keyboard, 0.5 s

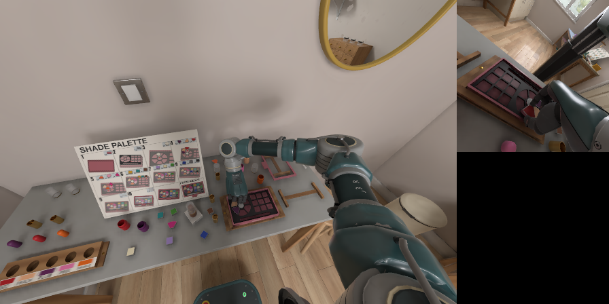R 45 586 301, -1 100 0, 23 0 -97, 11, tips 15 28 124, 15 65 126, 6 44 70, -10 40 63, -21 40 57. Base. Camera 629, 0 72 69, 100 0 0

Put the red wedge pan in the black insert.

> a1 f1 x11
